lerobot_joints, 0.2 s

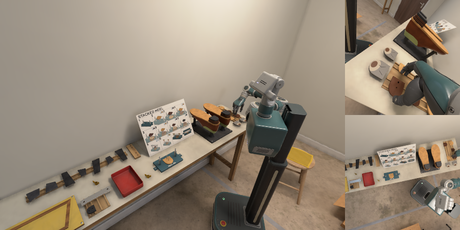R joints 104 134 -99 87 117 -95 -96, 99 -581 53, -1 1 -100, 63 78 0, 67, tips 15 6 125, 24 88 126, 6 88 125, -10 40 66, -22 39 60. Torso joints 631. Base. Camera 340 989 937, 20 -82 -53, -97 -24 1
{"j1.pos": 103.9, "j2.pos": 134.5, "j3.pos": -99.5, "j4.pos": 86.8, "j5.pos": 116.7, "j6.pos": -95.1, "j7.pos": -96.1, "grip.pos": 70, "thumb_x.pos": 15.1, "thumb_y.pos": 5.7, "thumb_z.pos": 124.7, "index_x.pos": 23.5, "index_y.pos": 87.7, "index_z.pos": 125.5, "middle_x.pos": 6.4, "middle_y.pos": 88.4, "middle_z.pos": 125.4, "ring_x.pos": -10.0, "ring_y.pos": 40.2, "ring_z.pos": 66.1, "little_x.pos": -21.6, "little_y.pos": 39.2, "little_z.pos": 59.7, "t1.pos": 631.1, "forward.pos": 0.0, "left.pos": 0.0, "turn_left.pos": 0.0}

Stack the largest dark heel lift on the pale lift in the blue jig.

{"j1.pos": 104.9, "j2.pos": 133.8, "j3.pos": -101.9, "j4.pos": 85.2, "j5.pos": 116.2, "j6.pos": -94.2, "j7.pos": -98.0, "grip.pos": 70, "thumb_x.pos": 15.0, "thumb_y.pos": 6.5, "thumb_z.pos": 124.7, "index_x.pos": 23.5, "index_y.pos": 87.9, "index_z.pos": 125.5, "middle_x.pos": 6.1, "middle_y.pos": 89.0, "middle_z.pos": 125.4, "ring_x.pos": -10.0, "ring_y.pos": 40.2, "ring_z.pos": 66.2, "little_x.pos": -21.4, "little_y.pos": 39.3, "little_z.pos": 59.8, "t1.pos": 631.0, "forward.pos": 0.1, "left.pos": 0.0, "turn_left.pos": 0.0}
